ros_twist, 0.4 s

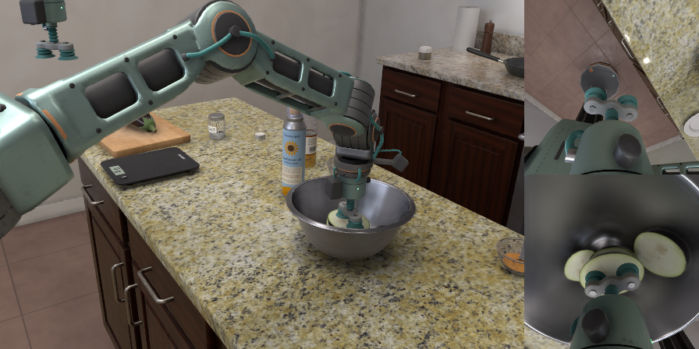R 611 -545 55, 0 0 -100, -80 -59 0, 0. L 455 -52 363, 0 0 -100, 0 -100 0, 40. Camera -265 -697 540, 86 32 -40, 35 -94 0

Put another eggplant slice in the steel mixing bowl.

right_twist: {linear: {x: -0.001, y: -0.001, z: -0.009}, angular: {x: 0.00, y: 0.00, z: 0.00}}
right_gripper: {position: 0.000}
left_twist: {linear: {x: 0.000, y: 0.000, z: 0.000}, angular: {x: 0.00, y: 0.00, z: 0.00}}
left_gripper: {position: 0.040}
